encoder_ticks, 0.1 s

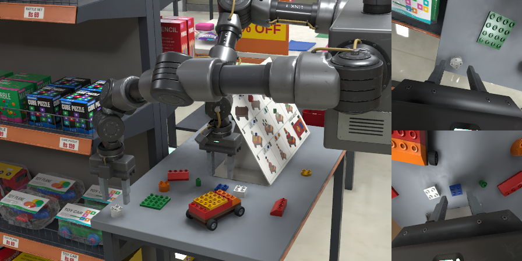R joints 100 -1 -129 104 -50 1 -72, 444 -51 52, 0 0 -100, 99 -11 0, 46. L joints 89 0 -130 42 -60 28 -132, 669 163 52, 0 0 -100, -100 2 0, 51. Torso joints 738. Base. Camera -15 1354 788, 33 -87 -38, -94 -34 -4
3182,2040,582,3232,1476,2056,1225,46,3062,2051,564,2522,1366,2372,552,51,738,0,0,2048

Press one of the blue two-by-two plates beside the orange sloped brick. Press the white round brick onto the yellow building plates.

3175,2040,583,3229,1475,2052,1223,46,3057,2048,560,2514,1369,2374,550,51,736,0,0,2048
